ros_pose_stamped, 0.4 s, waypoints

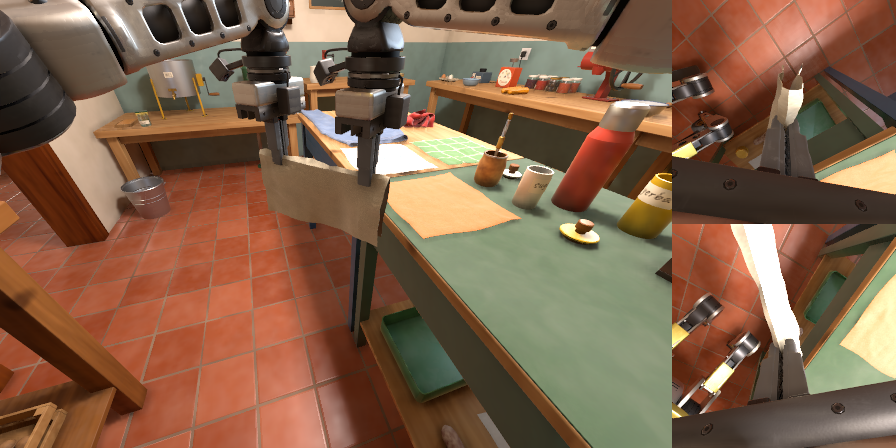R 480 -25 953, 0 -1 -100, 89 -46 0, 2. L 558 127 951, 0 0 -100, 89 -46 0, 2. Base. Head 3 36. Camera 128 5 1113, 81 4 -58, 5 -100 0
right_pose: {position: {x: 0.4799, y: -0.0245, z: 0.9526}, orientation: {x: 0.853, y: 0.521, z: -0.002, w: 0.002}}
right_gripper: {position: 0.0019}
left_pose: {position: {x: 0.5579, y: 0.1266, z: 0.9515}, orientation: {x: 0.854, y: 0.521, z: -0.001, w: 0.001}}
left_gripper: {position: 0.0019}
base: {forward: 0.0000, left: 0.0000, turn_left: 0.000}
head: {pan: 0.050, tilt: 0.620}

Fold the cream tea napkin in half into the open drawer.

right_pose: {position: {x: 0.4797, y: -0.0250, z: 0.9527}, orientation: {x: 0.853, y: 0.521, z: -0.002, w: 0.002}}
right_gripper: {position: 0.0000}
left_pose: {position: {x: 0.5579, y: 0.1266, z: 0.9516}, orientation: {x: 0.854, y: 0.521, z: 0.000, w: 0.000}}
left_gripper: {position: 0.0000}
base: {forward: 0.0000, left: 0.0000, turn_left: 0.208}
